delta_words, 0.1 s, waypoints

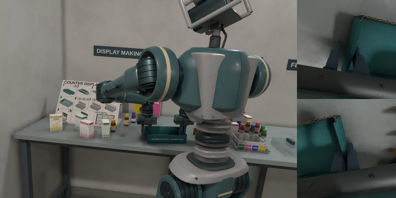R 233 457 1152, -1 100 0, 98 1 18, 6. L 16 457 1112, 0 100 1, 99 -1 16, 25. Base. Camera 482, 2 21 98, 100 -7 0

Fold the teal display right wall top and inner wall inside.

R right 1 down 2 near 1 tipaway 0 open 1 L left 4 up 3 away 2 tipaway 2 cw 5 tipleft 1 open 9 B500500500
